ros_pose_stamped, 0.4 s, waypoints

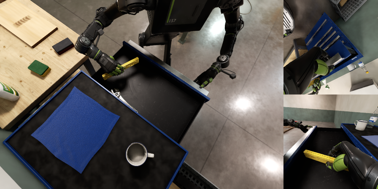R 216 -319 86, -11 59 -80, 88 43 20, 14, tips 14 30 124, 21 59 125, 4 59 125, -12 58 122, -28 58 109. L 383 125 62, 55 -77 32, -19 26 95, 3, tips 14 -40 123, 18 -60 125, 3 -56 124, -14 -64 123, -29 -67 109. Camera 625 -306 748, -33 11 -94, 14 99 7
right_pose: {position: {x: 0.2158, y: -0.3185, z: 0.0861}, orientation: {x: -0.476, y: -0.819, z: -0.241, w: 0.208}}
right_gripper: {position: 0.0137}
right_thumb: {thumb_x: 0.0145, thumb_y: 0.0303, thumb_z: 0.1245}
right_index: {index_x: 0.0213, index_y: 0.0589, index_z: 0.1254}
right_middle: {middle_x: 0.0043, middle_y: 0.0590, middle_z: 0.1253}
right_ring: {ring_x: -0.0122, ring_y: 0.0576, ring_z: 0.1219}
right_little: {little_x: -0.0276, little_y: 0.0576, little_z: 0.1088}
left_pose: {position: {x: 0.3833, y: 0.1246, z: 0.0621}, orientation: {x: 0.556, y: 0.176, z: 0.249, w: 0.773}}
left_gripper: {position: 0.0028}
left_thumb: {thumb_x: 0.0136, thumb_y: -0.0398, thumb_z: 0.1232}
left_index: {index_x: 0.0180, index_y: -0.0596, index_z: 0.1250}
left_middle: {middle_x: 0.0033, middle_y: -0.0557, middle_z: 0.1243}
left_ring: {ring_x: -0.0138, ring_y: -0.0642, ring_z: 0.1227}
left_little: {little_x: -0.0290, little_y: -0.0673, little_z: 0.1088}

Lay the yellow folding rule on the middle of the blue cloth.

right_pose: {position: {x: 0.2227, y: -0.3234, z: 0.0990}, orientation: {x: -0.475, y: -0.820, z: -0.241, w: 0.209}}
right_gripper: {position: 0.0000}
right_thumb: {thumb_x: 0.0155, thumb_y: 0.0399, thumb_z: 0.1222}
right_index: {index_x: 0.0210, index_y: 0.0541, index_z: 0.1238}
right_middle: {middle_x: 0.0048, middle_y: 0.0590, middle_z: 0.1252}
right_ring: {ring_x: -0.0125, ring_y: 0.0557, ring_z: 0.1210}
right_little: {little_x: -0.0275, little_y: 0.0574, little_z: 0.1087}
left_pose: {position: {x: 0.3838, y: 0.1257, z: 0.0633}, orientation: {x: 0.559, y: 0.181, z: 0.247, w: 0.771}}
left_gripper: {position: 0.0000}
left_thumb: {thumb_x: 0.0201, thumb_y: -0.0748, thumb_z: 0.1036}
left_index: {index_x: 0.0196, index_y: -0.0377, index_z: 0.1166}
left_middle: {middle_x: 0.0037, middle_y: -0.0514, middle_z: 0.1225}
left_ring: {ring_x: -0.0117, ring_y: -0.0553, ring_z: 0.1197}
left_little: {little_x: -0.0271, little_y: -0.0641, little_z: 0.1083}
